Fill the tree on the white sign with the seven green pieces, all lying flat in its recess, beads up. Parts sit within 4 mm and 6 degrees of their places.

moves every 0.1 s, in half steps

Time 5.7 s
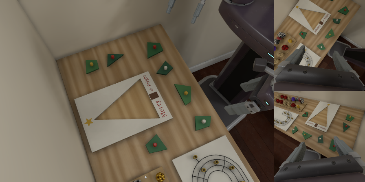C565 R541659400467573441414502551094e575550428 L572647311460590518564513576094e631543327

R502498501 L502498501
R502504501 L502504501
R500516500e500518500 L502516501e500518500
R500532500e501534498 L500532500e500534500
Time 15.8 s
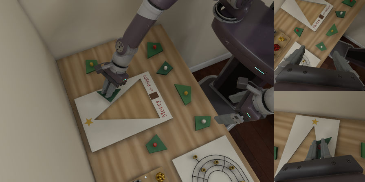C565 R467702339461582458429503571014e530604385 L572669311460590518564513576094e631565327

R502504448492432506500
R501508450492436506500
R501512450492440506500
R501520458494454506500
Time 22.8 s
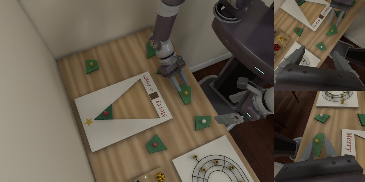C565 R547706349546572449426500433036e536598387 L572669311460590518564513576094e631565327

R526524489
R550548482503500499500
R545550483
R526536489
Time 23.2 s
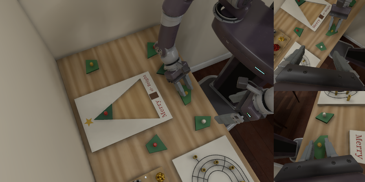C565 R554714346547573450426501433036e536604381 L572669311460590518564513576094e631565327

R512520495
hold
R501500503
hold
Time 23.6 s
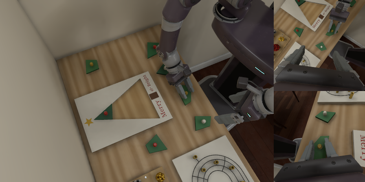C565 R555717346547573450426501433036e536606380 L572669311460590518564513576094e631565327

R502498501500500500463
hold
hold
hold
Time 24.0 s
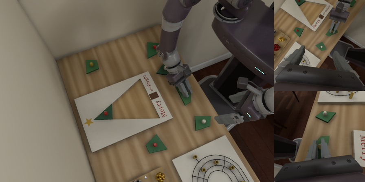C565 R555717345547573450426501433014e536606380 L572669311460590518564513576094e631565327

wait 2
R492476498500506500500
R480452496500514500500
R454446488506532502500
R433456481512548502500
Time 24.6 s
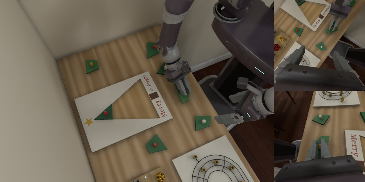C565 R550709344540574446419502442014e538599383 L572669311460590518564513576094e631565327

R423470478518558502500
R425480479521562500500
R431486480523564501500
R436488482523566501500
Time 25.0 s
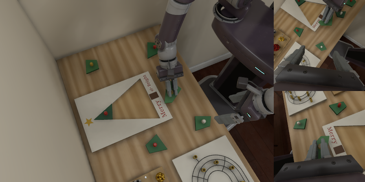C565 R534705340516582445402508483014e543592384 L572669311460590518564513576094e631565327

R442490486521566500500
R445494487521564500500
R447496488519564500500
R449496488516566501500
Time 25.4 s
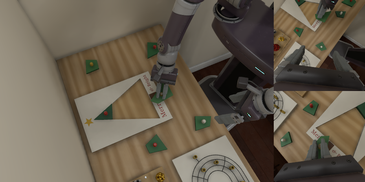C565 R522704337493590456405507531014e548588380 L572669311460590518564513576094e631565327

R452496491513568504500
R452496491513568506500
R456496493510566507500
R458496493508566509500
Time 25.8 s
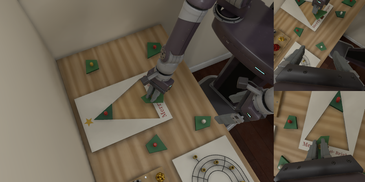C565 R512703335472592473431500572014e553590375 L572669311460590518564513576094e631565327

R459496496507566511500
R458496495506568514500
R456498494505566518500
R456498494502566520500e508554469 Le499500497
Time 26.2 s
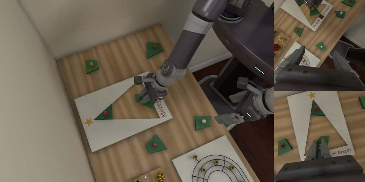C565 R502703334456589495473492596014e557598371 L572669311460590518564513576094e631565327

R456500494502566521500
R454500494501564523500
R450502493500562525500
R444504491500562527500
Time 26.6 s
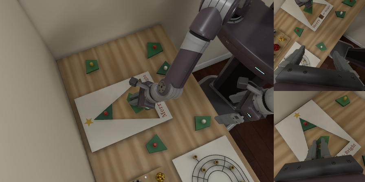C565 R492703332445581519521491597014e555611363 L572669311460590518564513576094e631565327

R440510490500558527500
R442516490499548523500
R452526491497534516500
R466530496496520511500
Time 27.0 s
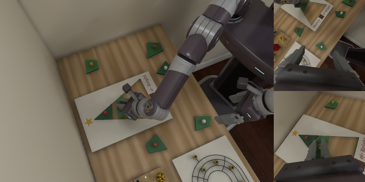C565 R480706330444573539555498583014e549631356 L572669311460590518564513576094e631565327

R482526498498510506500
R496518501
R501510503
hold
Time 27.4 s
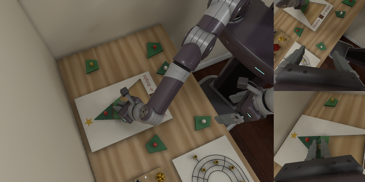C565 R478711329444572541559500581014e548639355 L572669311460590518564513576094e631565327

hold
hold
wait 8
R501496504494500498500
R501496504487500494500
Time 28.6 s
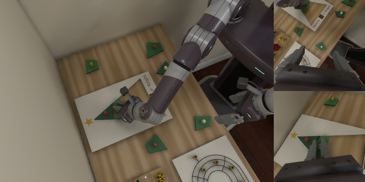C565 R478711329444573540559501581014e548638356 L572669311460590518564513576094e631565327

R500496506484500491500
R500496508490500493500
R500498508
R501504504
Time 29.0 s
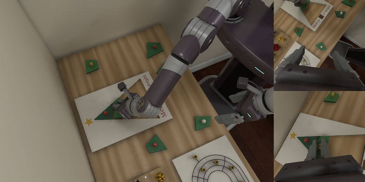C565 R478711331448578534559504581014e546633358 L572669311460590518564513576094e631565327

R501506503
R502506501
R500504500
R494502498
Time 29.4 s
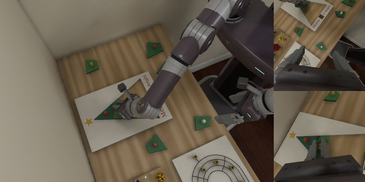C565 R477712330448578534559504581014e546634358 L572669311460590518564513576094e631565327

R492500500
R494500500
R498502499
R500502500
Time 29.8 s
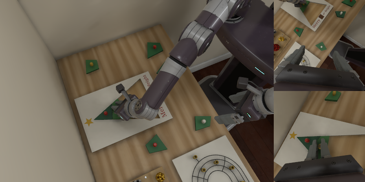C565 R476713330448578534559504581014e546636358 L572669311460590518564513576094e631565327

hold
hold
R501498503500500500522
hold
hold
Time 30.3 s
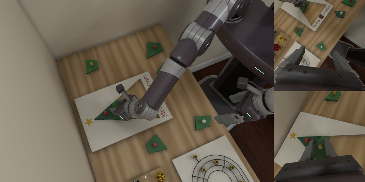C565 R476713330448578534559504581036e545637357 L572669311460590518564513576094e631565327

hold
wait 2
R505476510500506500500
R514452523502514501500
R531446554503532499500
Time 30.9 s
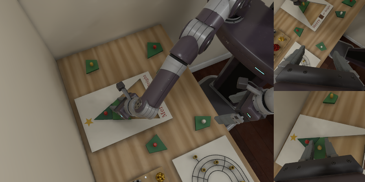C565 R477709332449578537562504578036e546632358 L572669311460590518564513576094e631565327

R548454586504548495500
R558466608506556495500
R565478619506558495500
R567488620506556495500
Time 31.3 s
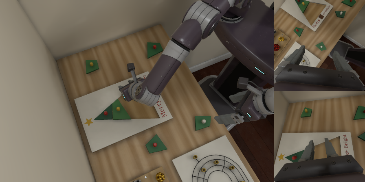C565 R488702352468578554586501551036e546620364 L572669311460590518564513576094e631565327

R569492622505554497500
R567494620507552498500
R567498620507550498500
R568502618506548500500
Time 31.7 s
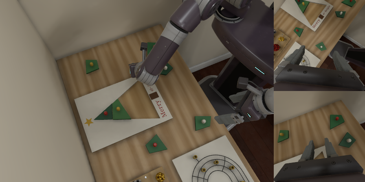C565 R500701374488576564598499520036e545610373 L572669311460590518564513576094e631565327

R566504617508546502500
R562508610508542502500
R557510600506536500500
R546512581504526499500
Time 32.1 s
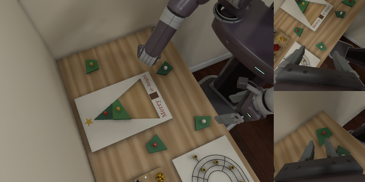C565 R515703399509573567599500487036e544606383 L572669311460590518564513576094e631565327

R533512561504518499500
R520512536
R509510518502504501500
R504504508
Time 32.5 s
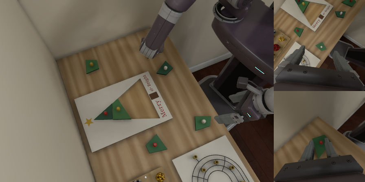C565 R519705408514572568598500479036e543606387 L572669311460590518564513576094e631565327

R503500503500502500500
hold
hold
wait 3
R500500500
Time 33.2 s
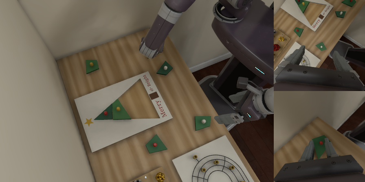C565 R519706408515572568598500478036e543606387 L572669311460590518564513576094e631565327

hold
hold
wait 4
R508524515
R514548529
